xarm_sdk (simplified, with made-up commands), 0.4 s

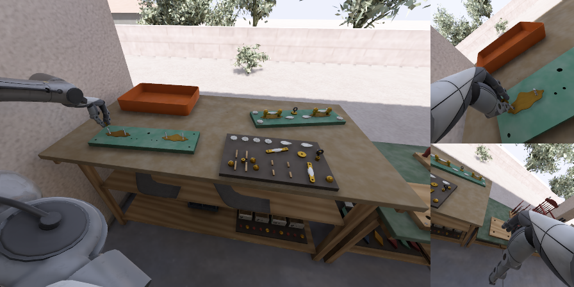R 501 -450 255, 0 0 -100, 100 0 0, 104, tips 9 -10 133, 25 112 135, 7 113 135, -11 113 131. L 450 786 82, 4 -2 -100, -92 -38 -3, 4, tips 17 -39 134, 26 -59 136, 6 -60 135, -11 -46 60. Base. Head 29 39. Camera 128 44 482, 68 38 -63, 49 -87 0
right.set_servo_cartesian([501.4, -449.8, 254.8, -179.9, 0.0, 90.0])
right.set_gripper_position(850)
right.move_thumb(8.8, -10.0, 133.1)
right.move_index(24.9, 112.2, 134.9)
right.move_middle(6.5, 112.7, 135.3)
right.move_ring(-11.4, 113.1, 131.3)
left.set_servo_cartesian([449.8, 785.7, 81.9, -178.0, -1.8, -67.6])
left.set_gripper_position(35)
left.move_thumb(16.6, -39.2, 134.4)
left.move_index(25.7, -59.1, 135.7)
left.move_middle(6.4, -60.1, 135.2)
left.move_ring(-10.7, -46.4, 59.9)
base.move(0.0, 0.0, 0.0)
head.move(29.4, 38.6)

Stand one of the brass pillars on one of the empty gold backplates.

right.set_servo_cartesian([501.2, -450.1, 254.8, -179.9, -0.1, 89.9])
left.set_servo_cartesian([449.6, 785.9, 75.9, -178.0, -1.6, -67.5])
left.set_gripper_position(0)
left.move_thumb(13.7, -50.1, 131.1)
left.move_index(24.0, -52.5, 133.7)
left.move_middle(6.4, -54.8, 132.8)
left.move_ring(-10.6, -46.2, 60.1)
head.move(29.3, 38.7)
